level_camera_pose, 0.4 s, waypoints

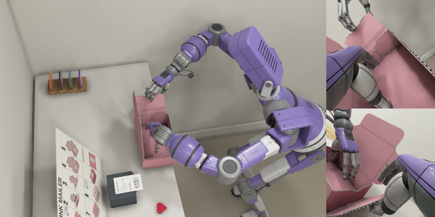R -25 1434 1284, -38 84 -39, -59 -54 -59, 50, tips 15 14 124, 21 79 125, 4 79 125, -12 80 122. L -29 1506 1096, -21 98 7, 16 10 -98, 96, tips 15 13 123, 21 -106 124, 4 -106 125, -13 -107 122. Base. Camera 1559, 1 76 65, 100 -1 0
R494858571462584461441446441050t500500500i500500500m500500500r500500500 L493876524479598507516510402096t500500500i500500500m500500500r500500500 B500500500

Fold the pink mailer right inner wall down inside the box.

R494858570463584461441446439050t500501500i500501500r500501500 L493885516479598498517502401096
